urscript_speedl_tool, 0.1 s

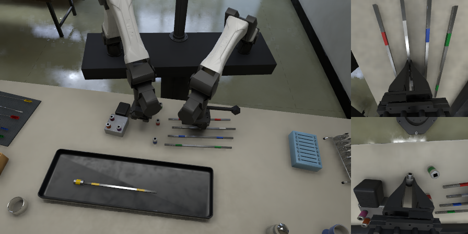R -60 735 539, 0 100 0, 97 0 -22, 15. L 162 735 468, 0 100 0, 1 0 -100, 5. Camera 747, 6 82 57, 100 -7 0

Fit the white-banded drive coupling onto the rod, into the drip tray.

speedl(in_tool([-0.007, 0.005, -0.031, 0.01, 0.02, 0.00]), a=5) # right
rq_move(238) # right
speedl(in_tool([0.006, -0.010, -0.014, 0.04, 0.03, 0.01]), a=5) # left
rq_move(255) # left
